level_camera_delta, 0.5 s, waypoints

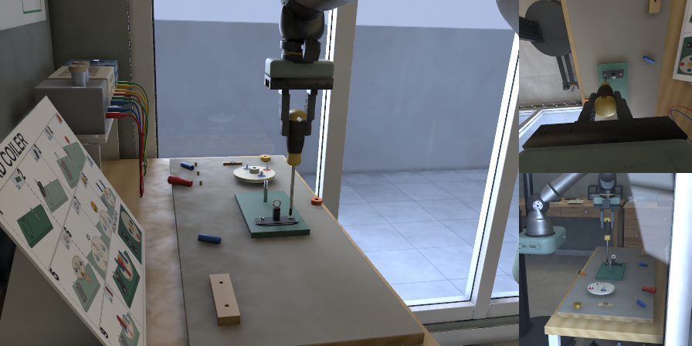R 72 216 880, 0 100 0, -98 0 -20, 31. Base. Camera 429, 1 32 95, 100 -3 0

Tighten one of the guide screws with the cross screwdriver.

R501499500500375500491
